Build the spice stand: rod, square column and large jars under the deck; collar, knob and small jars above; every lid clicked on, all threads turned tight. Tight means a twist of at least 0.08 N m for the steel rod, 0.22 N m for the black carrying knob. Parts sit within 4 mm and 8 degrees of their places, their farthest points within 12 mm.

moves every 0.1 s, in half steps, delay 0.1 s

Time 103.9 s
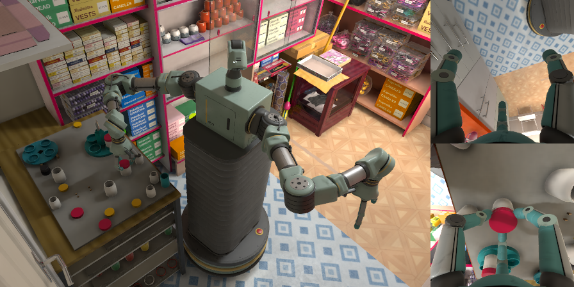C544 R405796521500600500403500477043t500472645i527515645m474515645e394736590 L636755434500600500425500566142t500582647i571459647m429459647e571705411

Ri464479477m536479477
R499526502503500499500
hold
hold
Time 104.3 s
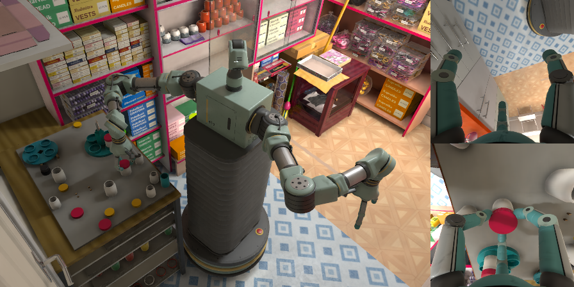C544 R405797521499600499403499477043t500472645i526515645m474514645e394736591 L636755434500600500425500566142t500582647i571459647m429459647e571705411

hold
R493504510
R480484519501504498500
R452470539
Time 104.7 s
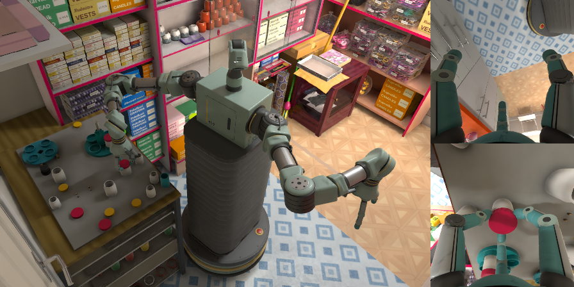C544 R405796521500600500403500477043t500472645i527515645m474513645e394736591 L636755434500600500425500566142t500582647i571459647m429459647e571705411

R423456559500506500500
R409446574500506500500
R402444580499508502500
R400446579500508500500
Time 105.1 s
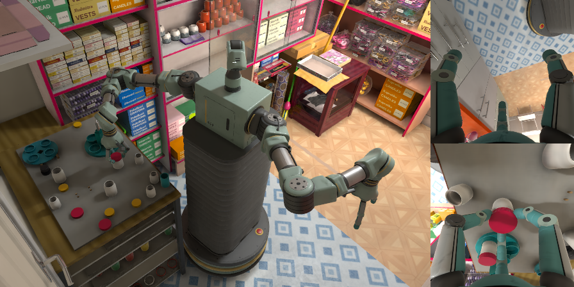C544 R393791529500600500402500480043t500472645i526515645m474514645e395732598 L635754434500600500425500566142t500582647i571459647m429459647e571705411

R400450576500508500500
R397460577500508500500
R397474577
R403490573501506503500
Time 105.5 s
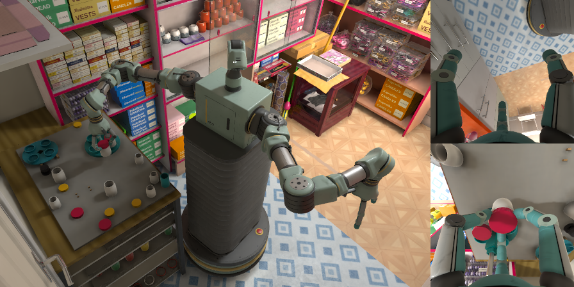C544 R377783542500600500401500484043t500472645i526515645m474514645e398727608 L635755434500600500425500566142t500582647i571459647m429459647e571705411

R415502566502506501500
R436508551
R452510539
R474508523499502502500
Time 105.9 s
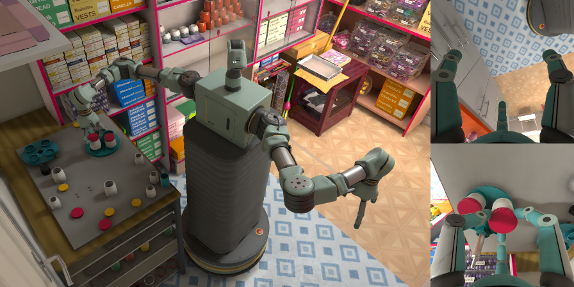C544 R364784552501600500401501487043t500472645i526515645m474514645e400726612 L635754434500600500425500566142t500582647i571459647m429459647e571705411

hold
hold
hold
hold
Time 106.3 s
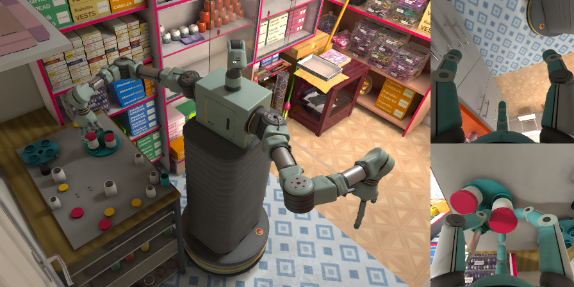C544 R361785554500600500401500488043t500472645i526515645m474514645e400726613 L635754434500600500425500566142t500582647i571459647m429459647e571705411

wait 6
R502496501
hold
hold
R502510501
R504524502
R504532502
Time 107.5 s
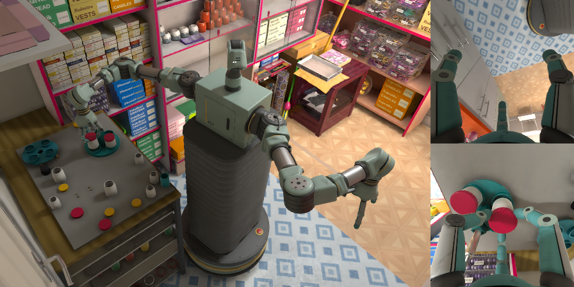C544 R361785554500600500401500488043t500472645i526515645m474514645e400726613 L635754434500600500425500566142t500582647i571459647m429459647e571705411

R501532503
R502528501
R501526503
R502518501
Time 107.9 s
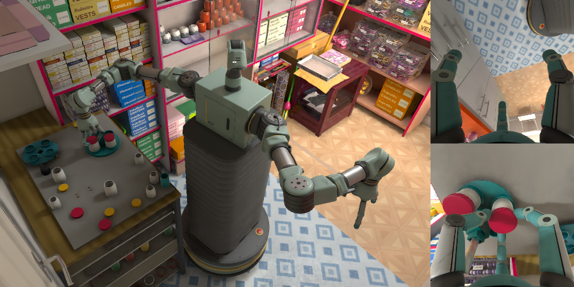C544 R361791554500600500401500488043t500472645i526515645m474514645e400728613 L635754434500600500425500566142t500582647i571459647m429459647e571705411

hold
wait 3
Rt500515494i480488491m520489491
R501496503t500499500i499500500m501500500
R501494503t500499500i501501500m499501500
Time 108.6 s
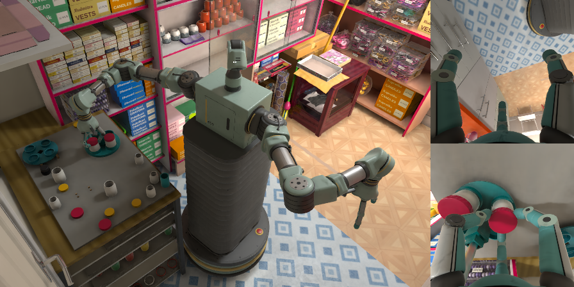C544 R361793554500600500401500488044t500471645i527515645m474514645e400728613 L635754434500600500425500566142t500582647i571459647m429459647e571705411

Rt500498500i502501500m498501500
R502494501t500497500i502501500m498501500
R502492501t500495500i504502500m496503500
R502488501t500494501i504502501m496503501
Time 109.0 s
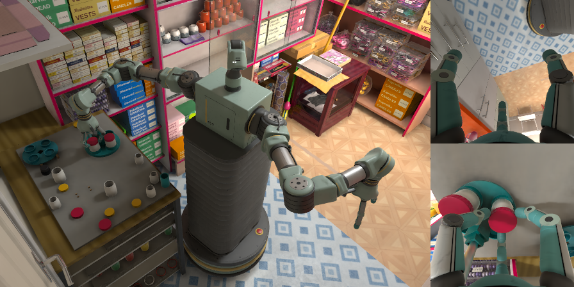C544 R361792554500600500401500488052t500466645i530517646m470516646e400728613 L635754434500600500425500566142t500582647i571459647m429459647e571705411

R502484501m496503501
R502476501t500497501i502501501
R502466501
R502448501
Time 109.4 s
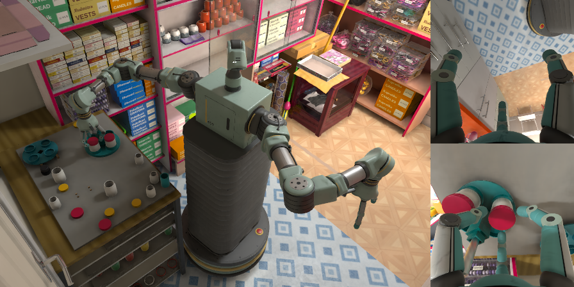C544 R361790554500600500401500488060t500462646i533519647m467518647e400728613 L635754434500600500425500566142t500582647i571459647m429459647e571705411

R502434501m500501500
R502434501
R502444501
R501466503
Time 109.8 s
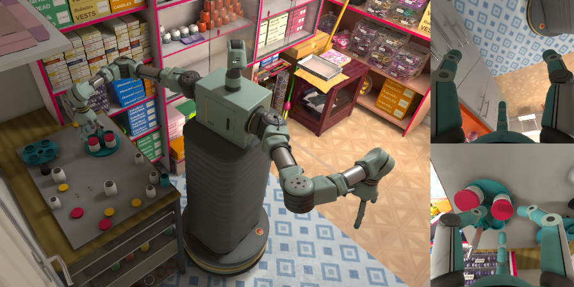C544 R361781554500600500401500488061t500462646i533519647m467519647e400726613 L635754434500600500425500566142t500582647i571459647m429459647e571705411

hold
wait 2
R502498501
hold
B500499504
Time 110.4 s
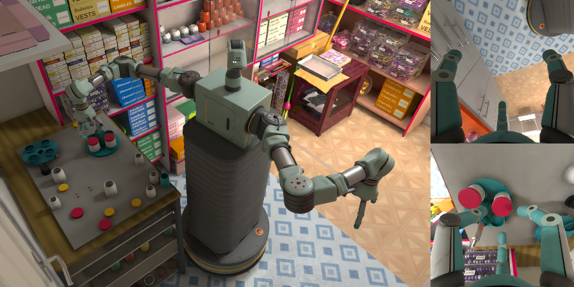C544 R361778554500600500401500488061t500462646i533519647m467519647e400725613 L635754434500600500425500566142t500582647i571459647m429459647e571705411

B499497516
B498494534
B497491552
B497488564
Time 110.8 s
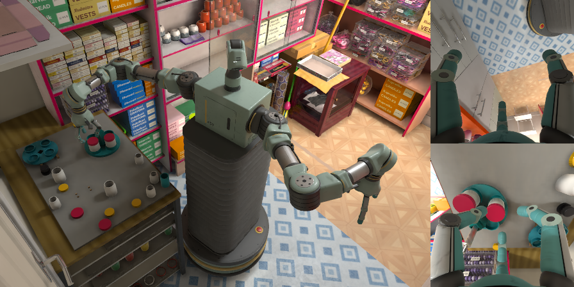C544 R360778545500600500402500482061t500462646i533519647m467519647e397725608 L641755442500600500421500562142t500582647i571459647m429459647e576705414

B497486571
B497486573
B497487569
B498489559
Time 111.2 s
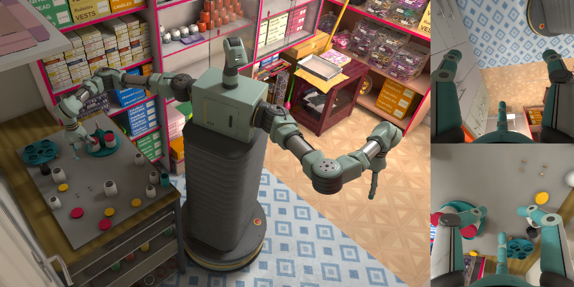C544 R360778517500600500407500464061t500462646i533519647m467519647e384725587 L655754470500600500411500545142t500582647i571459647m429459647e596705429

R502496501 B498492545
B499495527
hold
hold
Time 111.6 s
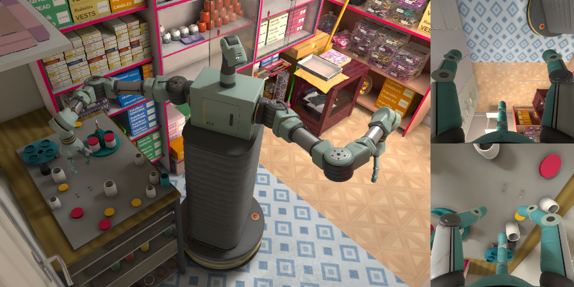C544 R362778501500600500411500454061t500462646i533519647m467519647e378725570 L660754487500600500406500535142t500582647i571459647m429459647e609705441

hold
hold
hold
R501510479t500498500i502501500m498501500
R504524451
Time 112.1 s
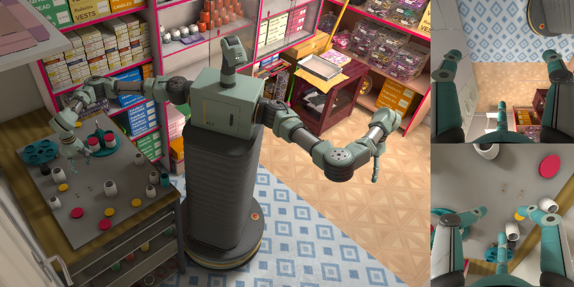C544 R362778501500600500411500454061t500461646i533519647m467519647e377725570 L660755486500600500406500535142t500582647i571459647m429459647e609705441

R505542414
R505552392500498500500
R506558376
R506560375
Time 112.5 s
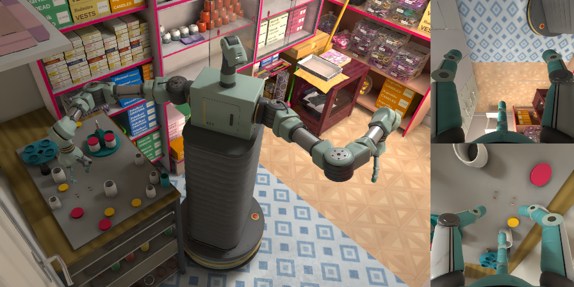C544 R362783490500600500411500453065t500460646i535520647m465520647e377728559 L660754486500600500406500535142t500582647i571459647m429459647e609705441

R508558382
R508552395
R506540417
R504528440499498502500
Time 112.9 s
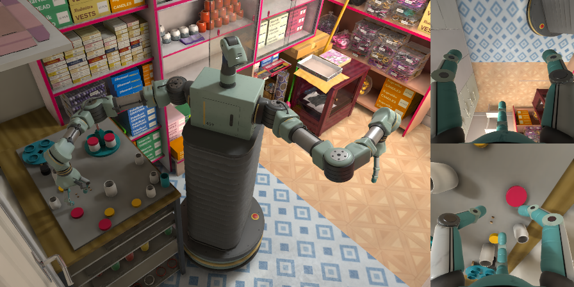C544 R363793471500600500412500453065t500460646i535520647m465520647e381735539 L660755486500600500406500535142t500582647i571459647m429459647e609705441

R503516466
hold
hold
hold
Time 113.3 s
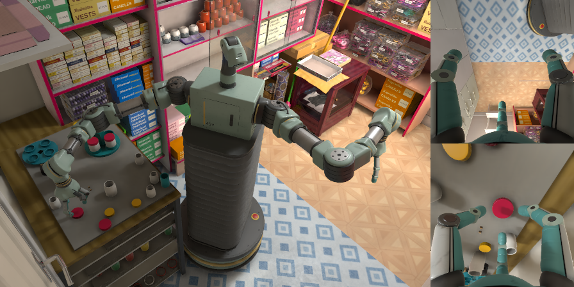C544 R364797463500600500412500452065t500460646i535520647m465520647e384737530 L661755486500600500406500535142t500582647i571459647m429459647e609705442

hold
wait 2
R499516502
R499532502
R500546500
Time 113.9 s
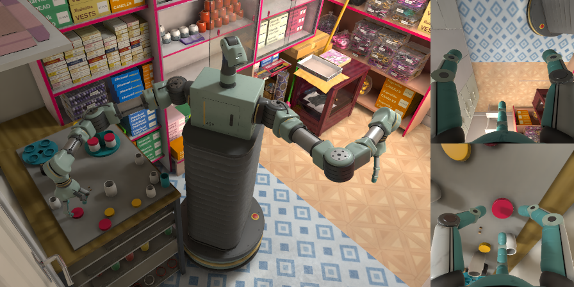C544 R363798463500600500412500452065t500460646i535520647m465520647e384737530 L661755486500600500406500535142t500582647i571459647m429459647e609705441

R500546500498500499500
R502542501
R501536503
R501524503
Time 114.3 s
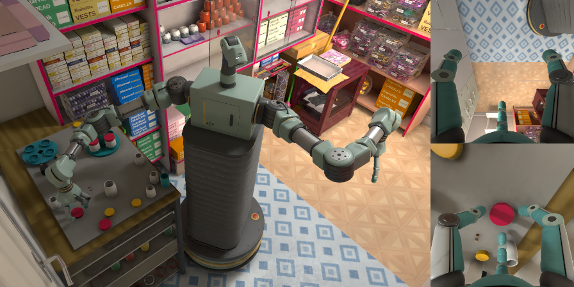C544 R363805462500600500412500452065t500460646i535520647m465520647e385741530 L661755486500600500406500535142t500582647i571459647m429459647e609705441

hold
hold
hold
hold
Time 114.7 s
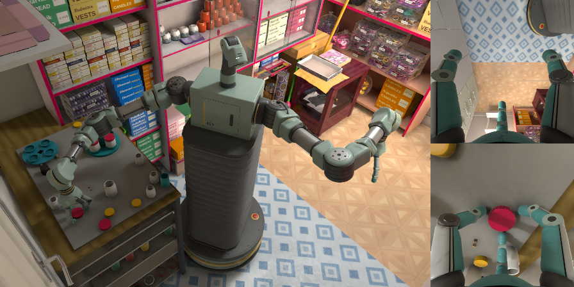C544 R363808462500600499412500452065t500460646i535520647m465520647e385743530 L661755486500600500406500535142t500582647i571459647m429459647e609705441

Rt500508500i493496500m507496500
Rt500512500i489494500m510494500
Rt500508500i493496500m507496500
Rt500508498i489494497m511494497
Rt500518492i476486488m524486488
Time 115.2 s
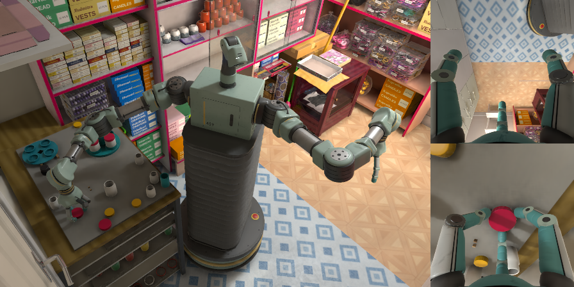C544 R363808462500600499412500452048t500469647i528516647m472516647e385743530 L661755486500600500406500535142t500582647i571459647m429459647e609705441

Rt500529486i464479477m536479477
R496486509t500530485i464479476m537479476
R489468519m535479477
R474450541
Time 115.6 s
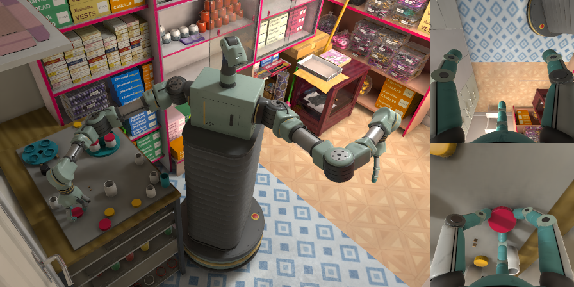C544 R363808463500600500412500452043t500470646i526515646m475516645e385743530 L661755486500600500406500535142t500582647i571459647m429459647e609705441

R455440567
R439438591
R428440605
R426442609
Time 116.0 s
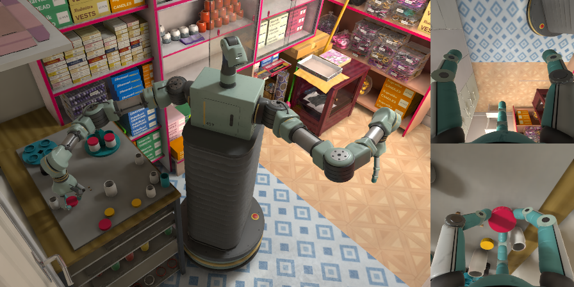C544 R356799473500600499412499452043t500471645i525515646m475516645e382738538 L661755486500600500406500535142t500582647i571459647m429459647e609705442

R426442609
R426442609
R426442609
R428444605
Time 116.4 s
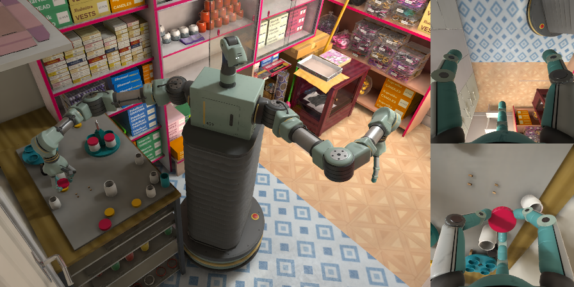C544 R344790490500600499412500452043t500471645i525515646m475516645e378733551 L660754486500600500406500535142t500582647i571459647m429459647e609705441

R435448595
R446456581
R459466563502500501500i465478477m534478478
R473476543
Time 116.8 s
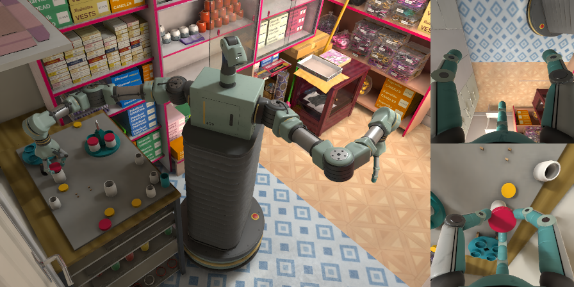C544 R334783505500600499412500452043t500471645i525515646m475516645e377728560 L660754486500600500406500535142t500582647i571459647m429459647e609705441

hold
hold
hold
hold
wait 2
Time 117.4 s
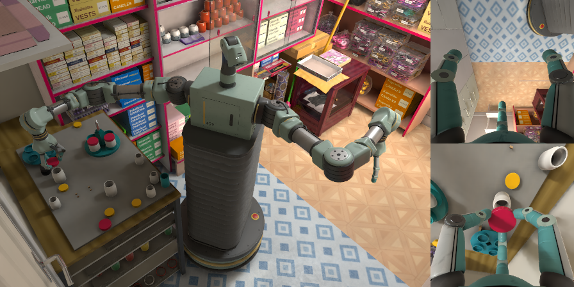C544 R331781509500600500412500452043t500470646i525515646m474515645e377727562 L660754486500600500406500535142t500582647i571459647m429459647e609705441

Ri466477477m534478478
hold
hold
R501520503
R503542504
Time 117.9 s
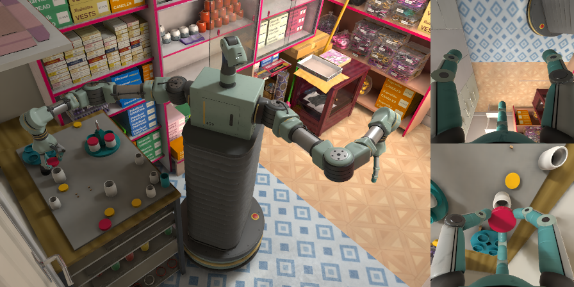C544 R331781509500600500412500452043t500470646i526515646m474515645e377727562 L660754486500600500406500535142t500582647i571459647m429459647e609705441

R503560504
R501562503
R502552501
R502540501
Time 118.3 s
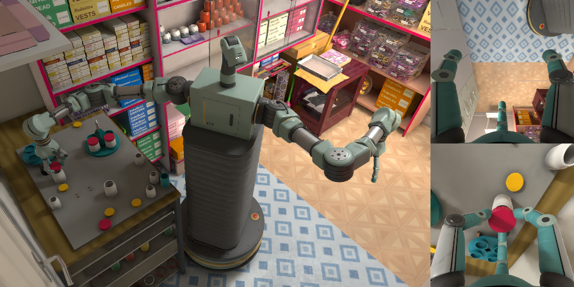C544 R331790509500600500412500452043t500470646i526515646m474515645e377730563 L660754486500600500406500535142t500582647i571459647m429459647e609705441

R502524501
hold
hold
hold
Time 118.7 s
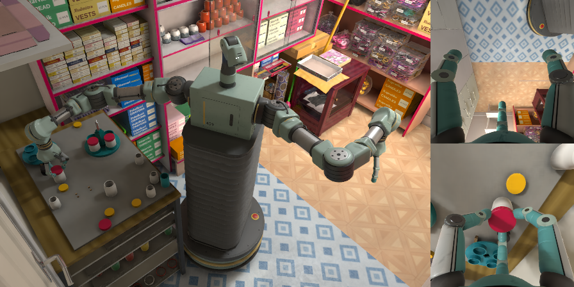C544 R331794509500600500412500452043t500470646i526515646m474515645e378732562 L660754486500600500406500535142t500582647i571459647m429459647e609705441

hold
R501508503m533477478
R501518503
R501528503
R501528503
R503528504
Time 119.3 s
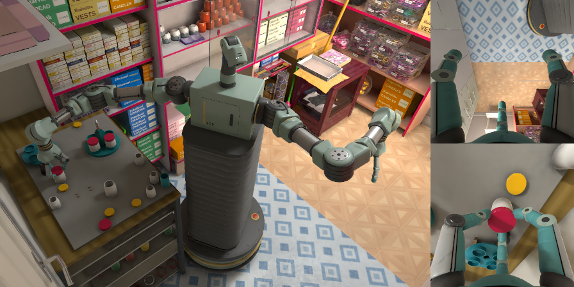C544 R331796509500600500412500452043t500470645i525515645m474515645e378732562 L661755486500600500406500535142t500582647i571459647m429459647e609705441

hold
R501524503i465480478m536480478
hold
hold
hold
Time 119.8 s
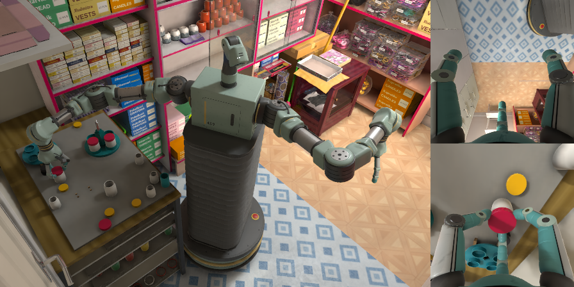C544 R331796509499600499412499452043t500471645i525516645m474516645e378733562 L661755486500600500406500535142t500582647i571459647m429459647e608705441

R501502516501496498500
R502482534501490498500
R504464571501482498500
R505448606500478500500
R511436631500476500500
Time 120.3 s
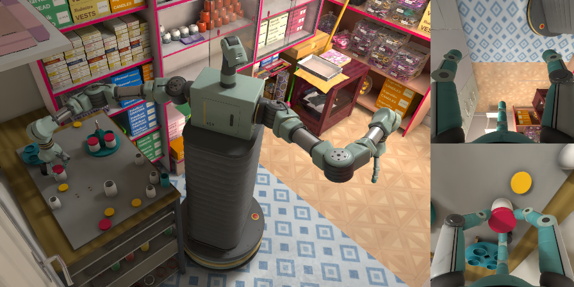C544 R331795512500600500414500449043t500471645i525516645m475516645e378731566 L660754486500600500406500535142t500582647i571459647m429459647e609705441

R513434639500476500500
R513436639500476500500
R511438636500476500500
R510440638501474498500
